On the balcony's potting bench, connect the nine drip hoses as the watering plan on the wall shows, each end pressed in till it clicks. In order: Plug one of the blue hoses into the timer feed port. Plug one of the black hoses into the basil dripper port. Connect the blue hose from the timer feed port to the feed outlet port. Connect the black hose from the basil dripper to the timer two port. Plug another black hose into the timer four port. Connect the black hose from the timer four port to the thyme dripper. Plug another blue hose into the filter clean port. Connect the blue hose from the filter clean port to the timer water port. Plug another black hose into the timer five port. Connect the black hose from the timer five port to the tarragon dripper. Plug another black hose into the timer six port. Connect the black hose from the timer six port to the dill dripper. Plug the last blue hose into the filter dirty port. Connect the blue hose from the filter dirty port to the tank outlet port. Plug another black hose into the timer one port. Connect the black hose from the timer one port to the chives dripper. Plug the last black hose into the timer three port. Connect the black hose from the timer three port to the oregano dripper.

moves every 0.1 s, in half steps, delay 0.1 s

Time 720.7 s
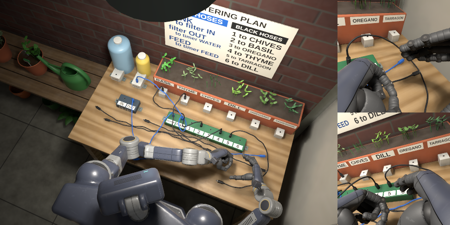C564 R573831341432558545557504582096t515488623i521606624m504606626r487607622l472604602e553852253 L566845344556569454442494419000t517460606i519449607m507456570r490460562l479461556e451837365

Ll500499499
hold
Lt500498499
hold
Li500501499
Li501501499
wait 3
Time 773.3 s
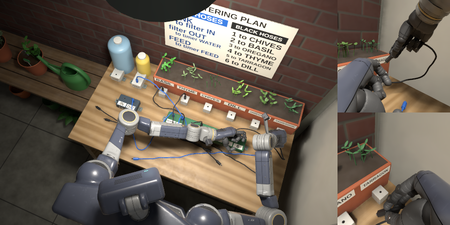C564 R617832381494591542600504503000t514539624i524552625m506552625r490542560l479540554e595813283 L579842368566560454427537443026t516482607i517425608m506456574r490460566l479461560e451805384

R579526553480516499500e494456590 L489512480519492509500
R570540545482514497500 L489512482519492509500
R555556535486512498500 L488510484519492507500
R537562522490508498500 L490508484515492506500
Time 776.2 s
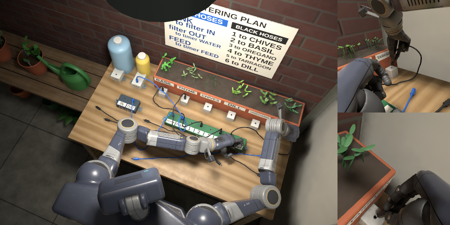C564 R639852390500597524599503489000t515539624i524552626m506551625r490541561l479540554e591809304 L576847363562574475428542445026t516482607i517425608m506456574r490460566l479461560e449819379

R496500499
R494502499
R494506501e499494504
R496508501e499494506
Re497500508
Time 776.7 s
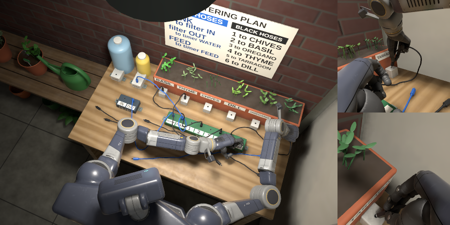C564 R639853390500597524599503489000t515539624i524552626m506551625r490541561l479540554e591809304 L576847363562574475428542445026t516482607i517425608m506456574r490460566l479461560e449819379

hold
hold
hold
R495500503
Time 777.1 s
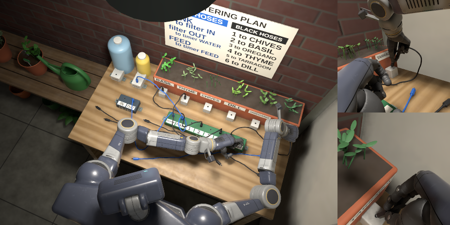C564 R639854390500597524599503489000t515539624i524552626m506551624r490541561l479540554e591809304 L576847363562574475428542445026t516482607i517425608m506456574r490460566l479461560e449819379

R495498505
R495498507
R495500507
R495502507
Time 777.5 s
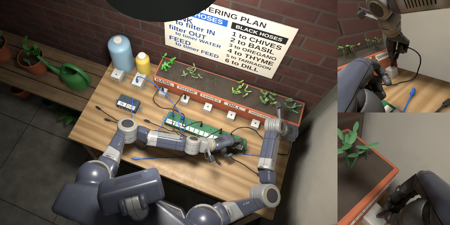C564 R639853391500597524599503489000t515539624i524552626m506550624r490541561l479540554e591809305 L576847363562574475428542445026t516482607i517425608m506456574r490460566l479461560e449819379

R495502509
R495504509
R495506507
R495506507
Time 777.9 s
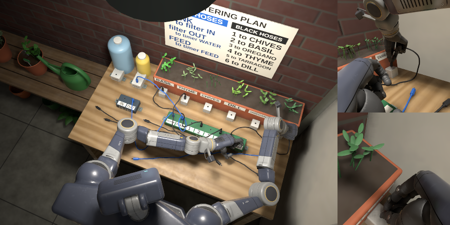C564 R638854393500597524599503489000t515540624i524552626m506548623r490541561l479540554e590808306 L576847363562574476428542445026t516482607i517425608m506456574r490460566l479461560e449819379

R495506507
hold
hold
hold
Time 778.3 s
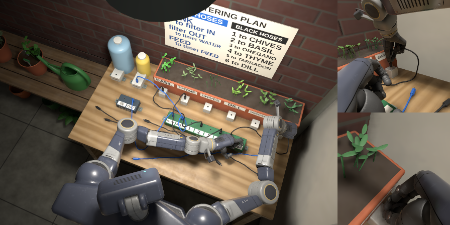C564 R638854394500597524599502489000t515540624i524552626m506547622r490541561l479540554e590808308 L576847363562574476428542445026t516482607i517425608m506456574r490460566l479461560e449819379

R498506500496504501500
R498506502491508503500
R496506501491510503500
R496506501491510503500
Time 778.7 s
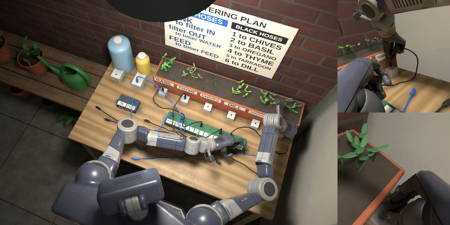C564 R638854394500598520599503484000t515540624i524552625m506547622r490541561l479540554e588806312 L576847363562574476428542445026t516482607i517425608m506456574r490460566l479461560e449819379

R496506501491508503500
R496506499491508503500
hold
hold
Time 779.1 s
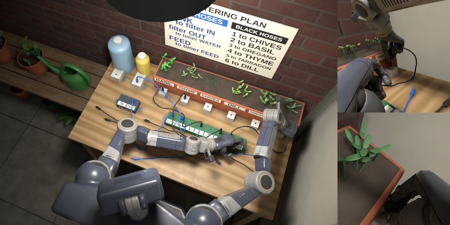C564 R638854394500599515598503479000t515540624i524552625m506547622r490541561l479540554e586804316 L576847363562574476428542445026t516482607i517425608m506456574r490460566l479461560e449819379

hold
R496506497
R494510497
R495514495
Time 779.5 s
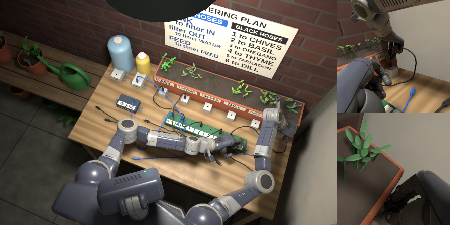C564 R638854394500599515598503479000t515540624i524552625m506547622r490541561l479540554e586804317 L576847363562574476428542445026t516482607i517425608m506456574r490460566l479461560e449819379

R495518495
hold
R498516498
hold
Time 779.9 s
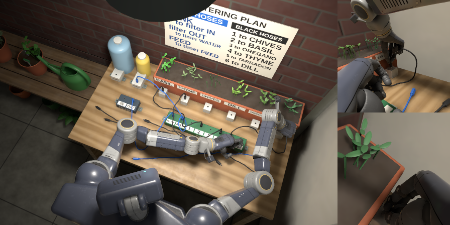C564 R637854394500599515598503479000t515539624i524552625m506546622r490541561l479540554e586804316 L576847363562574476428542445026t516482607i517425608m506456574r490460566l479461560e449819379

hold
R501530494
R503542492
R501540492
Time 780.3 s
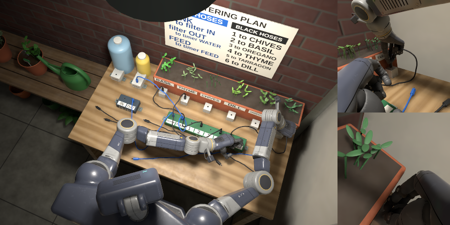C564 R637855394501599516598503479000t515538624i523551625m506545621r490541561l479540554e585805317 L576847363562574476428542445026t516482607i517425608m506456574r490460566l479461560e449819379

hold
R501538496
hold
hold
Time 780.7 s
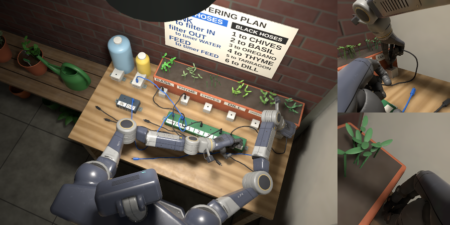C564 R638856394501599516598502479000t515538624i523550625m506545620r490541561l479540554e585805317 L575847363562574476428542445026t516482607i517425608m506456574r490460566l479461560e449819379

hold
R497518493
R499506496
R500496498
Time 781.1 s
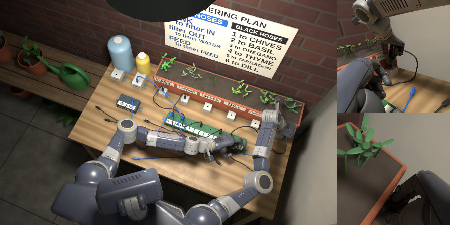C564 R638856394500599515598503479000t515539624i523551625m506545621r490541561l479540554e585805317 L576847363562574475428542445026t516482607i517425608m506456574r490460566l479461560e449819379

R500490498
R498490498
hold
R500492498
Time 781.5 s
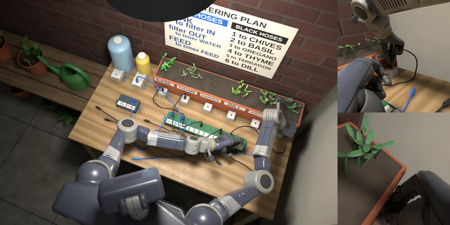C564 R637855394499599514598504479000t515539624i524552625m506547623r490541561l479540554e585805317 L576847363562574475428542445026t516482607i517425608m506456574r490460566l479461560e449819379

hold
Lt500496499i500504500
R498496498t500499500i500502500m500507502r500500501l500500501 Lt501495499i501505500
R498496498500500500500t500493500i501509500m501514502r500500502l500500503
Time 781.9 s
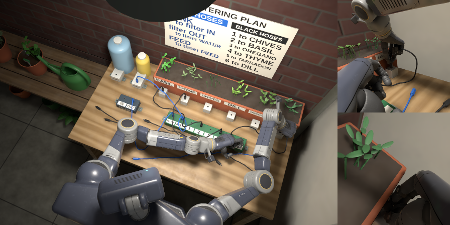C564 R638855394499599514598504479000t515539624i524552625m506547623r490541561l479540555e585804317 L576847363562574476428542445023t516480607i517427608m506456574r490460566l479461560e449819379

Rt500488500i502514500m501518502 Li500502500
Ri500512500m500517502r499500502l500500503
Rm500509501r499500503l500500502 Lt499504500
R496494497m500503500l500499502 L498494500t499501500i500503499m500500498r500500498l500500498
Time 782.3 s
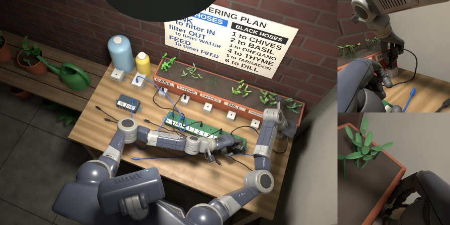C564 R638855394499599514598504479022t515529624i524565625m506566625r490541563l478540558e585804317 L576847363562574475428542445019t517477606i517430607m506456574r490460566l479461560e449819379

R495472495 L496470499i500501500m499500500r499500500l500501500
R493444491m500499500r500499501l501499501e511476494 L496444497t500497500i500502500m500500498r500499498l500500499
R489426478r501499501e520472475 L496438497i500499501m500500501r500500501l500500501
R483420463502496500500 L496446497t501499500
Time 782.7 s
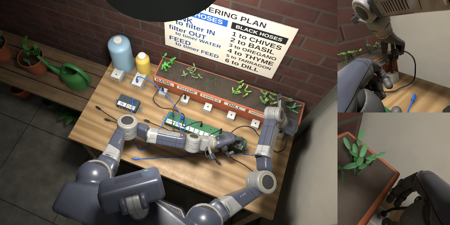C564 R637845393499599515598504479025t515527624i524566625m506567625r490540566l479539560e588801314 L576837363562574475428542445018t516476606i517431607m506456573r490460565l479461559e449812382

R479434452504484501500 L496466497m500500502
R478454448508472501500 Li500499500
R479474450510468502500
R481484453510466502500e518522420
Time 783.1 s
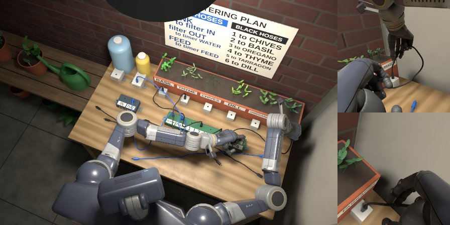C564 R633835383496598519600505494025t515527624i524567625m506567625r491540567l479539560e594802302 L576833363562574475428542445018t517476606i517430608m506456574r490460566l479461559e449809383

R479484454510466502500e512520423
R479482454510466500500r499500499e505522426
R481484455510466500500
R481486455510466502500
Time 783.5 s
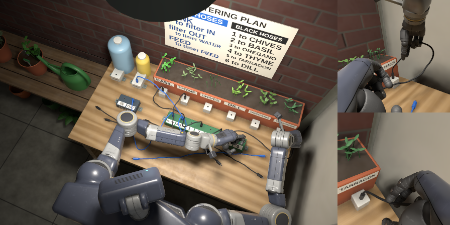C564 R629832374491597524598504520026t515527624i524568626m506567625r490540567l479539560e597807283 L576833363562574475428542445018t517476606i517430608m506456574r490460566l479461560e449809383

R482484457510466502500l500500499
R483484455510466502500i499497499
R481484455510466502500i499496499r500500499
R482486457510468500500e485516449
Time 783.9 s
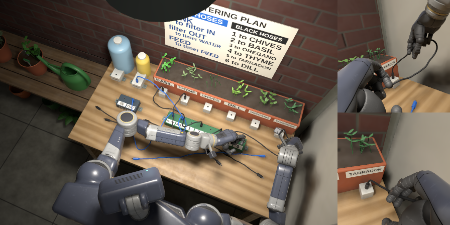C564 R626830364483594528589503545025t515527624i524567625m506568625r490540566l479539559e595813269 L576833363562574475428542445018t517476606i517430608m506456574r490460566l479461560e449809383

R485488465508474499500i499498500
R488490474506480501500m500498499
R493490483504490501500i500501500m500496499 L496498497
hold
